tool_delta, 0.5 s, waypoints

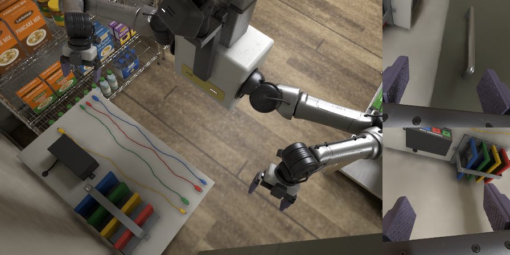R -323 815 566, -11 89 -45, 99 4 -16, 94. L 292 828 162, -24 90 -36, 88 5 -46, 94. Base. Camera 1267, 6 91 42, 100 -7 0

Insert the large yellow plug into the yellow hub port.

R525472557500509475460 L481488547496502458460 B500500500
